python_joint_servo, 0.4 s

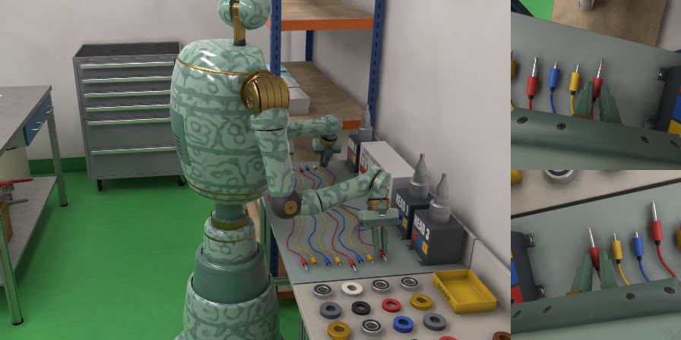R joints 6 10 3 101 35 -132 141, 359 -386 27, -7 -38 -92, -99 16 1, 12. L joints 28 7 -15 75 30 -119 128, 496 292 28, 7 37 -93, 98 -21 -1, 12. Torso joints 393. Base. Camera -472 -1634 908, 30 87 -39, 94 -33 0
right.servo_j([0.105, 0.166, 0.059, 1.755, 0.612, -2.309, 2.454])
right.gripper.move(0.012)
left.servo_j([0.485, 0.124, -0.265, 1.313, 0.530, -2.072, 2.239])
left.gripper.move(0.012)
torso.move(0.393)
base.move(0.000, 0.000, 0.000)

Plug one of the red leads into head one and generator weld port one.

right.servo_j([0.116, 0.144, -0.006, 1.912, 0.682, -2.458, 2.329])
right.gripper.move(0.000)
left.servo_j([0.462, 0.130, -0.291, 1.506, 0.626, -2.198, 2.068])
left.gripper.move(0.000)
